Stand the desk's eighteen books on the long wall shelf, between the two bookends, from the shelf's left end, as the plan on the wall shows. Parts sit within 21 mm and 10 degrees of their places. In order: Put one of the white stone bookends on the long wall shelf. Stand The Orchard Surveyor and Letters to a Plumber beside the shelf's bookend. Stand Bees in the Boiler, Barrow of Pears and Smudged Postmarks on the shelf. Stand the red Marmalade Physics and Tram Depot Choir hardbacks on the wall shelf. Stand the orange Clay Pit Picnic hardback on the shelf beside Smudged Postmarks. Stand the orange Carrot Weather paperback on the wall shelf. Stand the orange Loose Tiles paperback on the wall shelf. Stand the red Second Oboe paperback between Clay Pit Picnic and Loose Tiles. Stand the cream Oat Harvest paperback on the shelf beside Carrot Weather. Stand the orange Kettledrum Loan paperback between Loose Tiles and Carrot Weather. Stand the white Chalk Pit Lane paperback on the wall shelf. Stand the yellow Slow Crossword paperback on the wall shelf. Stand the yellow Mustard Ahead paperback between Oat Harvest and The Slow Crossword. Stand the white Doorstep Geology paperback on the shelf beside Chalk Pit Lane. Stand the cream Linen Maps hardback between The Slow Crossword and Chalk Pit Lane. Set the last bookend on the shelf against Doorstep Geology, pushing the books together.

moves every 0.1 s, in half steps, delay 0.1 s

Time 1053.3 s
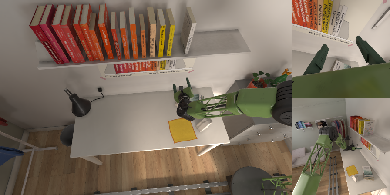C560 R560723413501523597580442513084e626619318

R550600505493502477500
R550600505493502477500
R548600505491500475500
R548598505491500475500
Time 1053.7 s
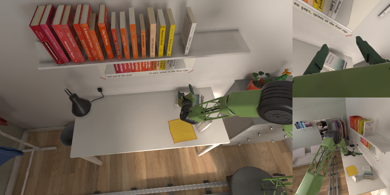C560 R571745414506528596568429517084e622629324

R550598503493502477500
R548600505493502477500
R548600505493500477500
R548598505493500477500
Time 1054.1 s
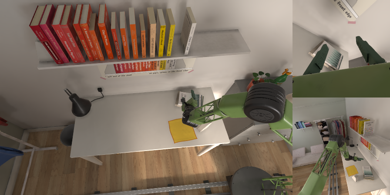C560 R581767415512531594554418520084e618641330

R548594503493502477500
R544588502493502479500
R534568503494500483500
R524544503495500489500
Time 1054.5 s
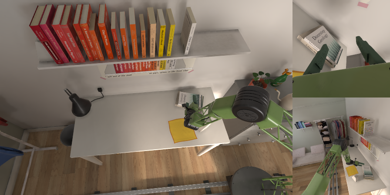C560 R591787416517534593540412524084e615655336

R512522502497500493500
hold
hold
hold
hold
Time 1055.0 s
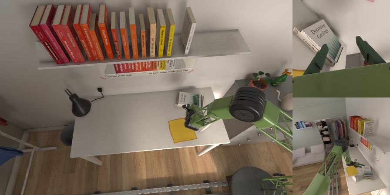C560 R594791416519534592536411526084e614660338

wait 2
R507510519501498494500
R514520542500496484500
R519532567501492476500
R523536582502490472500
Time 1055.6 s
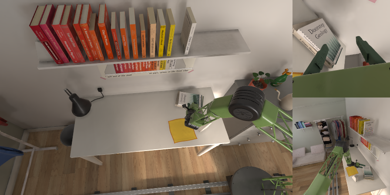C560 R595793420519533592531409527084e615663342

R525542582502490472500
R520544572502492474500
R512540544501494482500
R506534517499496492500
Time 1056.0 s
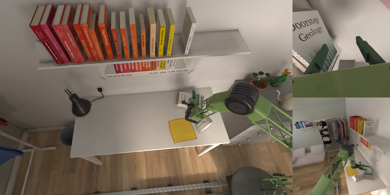C560 R600802437520528594510404527084e619675354

R500520488500498498500
R495510467
R491510450
R488510442
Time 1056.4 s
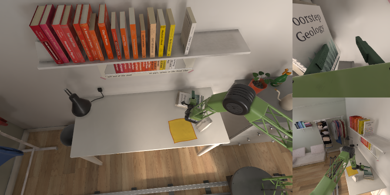C560 R601805437519526595505403526082e619680355

R489510450
R494508459
R496494469
R495482475
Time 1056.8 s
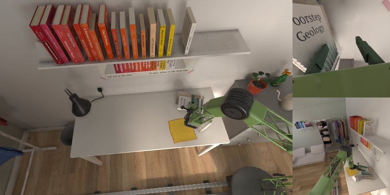C560 R598805427519526595505403525083e614679348

R494480469498500500500
R490488454502500500500
R485498433506500499500
R485502419508500499500
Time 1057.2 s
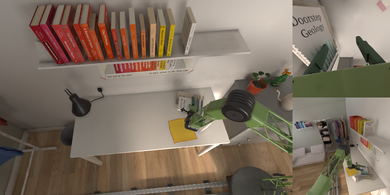C560 R597802420519526595505403525084e612675343

R484504417508500499500
R487502423506502499500
R490502440504502499500
R491502460504500499500
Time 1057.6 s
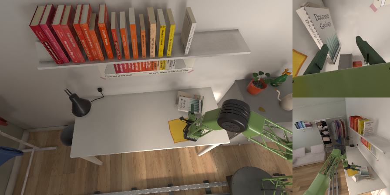C560 R593803403519520596504402520084e604677330

R497502481
hold
hold
hold
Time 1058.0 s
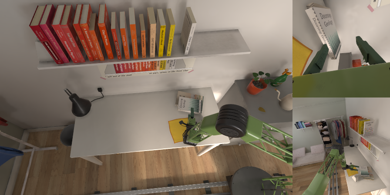C560 R592803397519518596504402518084e602678326

hold
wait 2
R501520506504500499500
R502542512510500497500
R501560518512500498500
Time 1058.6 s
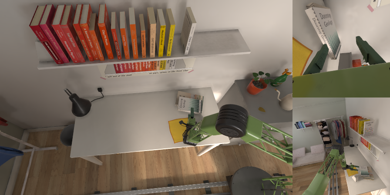C560 R593804398519517597503402517084e601680326

R503560521514500498500
R506544529510500497500
R509526540506500499500
R511506550
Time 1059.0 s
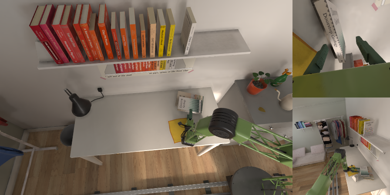C560 R593816403520508598501400508084e600697331

R511504552
R510500546
R507498537
R503500523
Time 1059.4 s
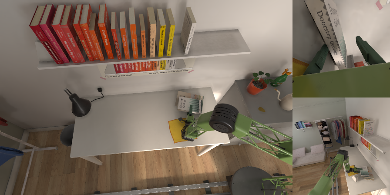C560 R596817413520507598502400507084e605700339

hold
hold
R500498500500500500460
R500500500500500500460
